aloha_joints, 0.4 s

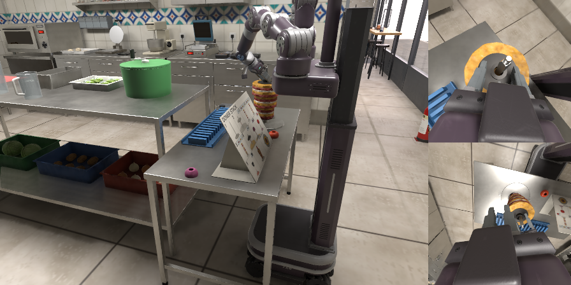R joints 78 3 -2 130 0 45 79, 122 -476 1163, 2 -8 -100, -39 92 -8, 21. L joints -54 69 -2 69 -119 -54 57, 253 -348 976, -50 -51 -70, -71 70 0, 55. Torso joints 794. Base. Camera -49 1300 1328, 33 -85 -41, -94 -35 -3
[-0.944, 1.209, -0.043, 1.213, -2.083, -0.947, 1.000, 0.59, 1.361, 0.047, -0.037, 2.261, 0.005, 0.787, 1.381, 0.22, 0.794, 0.000, 0.000, 0.000]

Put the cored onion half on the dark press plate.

[-0.784, 1.057, 0.001, 1.380, -2.094, -0.987, 0.912, 0.59, 1.360, 0.046, -0.037, 2.262, 0.005, 0.788, 1.382, 0.22, 0.794, 0.000, 0.000, 0.000]
